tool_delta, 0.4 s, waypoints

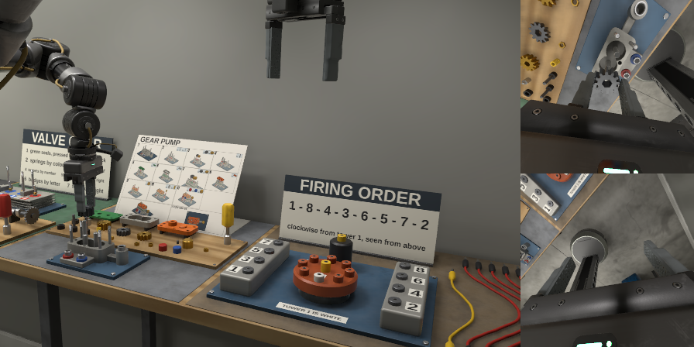R 58 -3 680, 0 100 0, 61 0 -79, 110. L -437 347 1134, 1 100 0, -14 1 -99, 39. Camera 484, 1 22 98, 100 -3 0

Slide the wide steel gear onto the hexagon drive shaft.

R501500500 L496504508500500500490
